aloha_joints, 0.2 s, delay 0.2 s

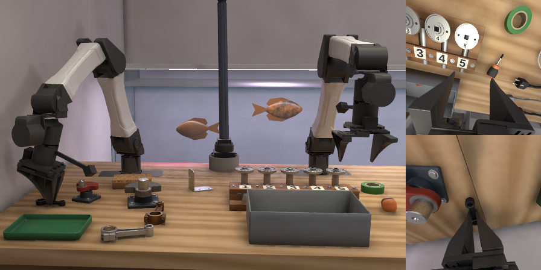R joints -27 20 105 51 106 73, 369 -464 13, -6 -27 -96, 98 -19 -1, 11. L joints 0 25 72 83 89 -2, 399 297 128, 0 -1 -100, 4 100 -1, 75. Camera 1541 -118 387, -98 3 -17, 3 100 0
[0.007, 0.443, 1.255, 1.447, 1.561, -0.033, 1.00, -0.475, 0.342, 1.837, 0.889, 1.842, 1.276, 0.15]

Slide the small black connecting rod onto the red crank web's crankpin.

[0.007, 0.443, 1.255, 1.447, 1.561, -0.033, 1.00, -0.470, 0.331, 1.808, 0.937, 1.842, 1.288, 0.08]
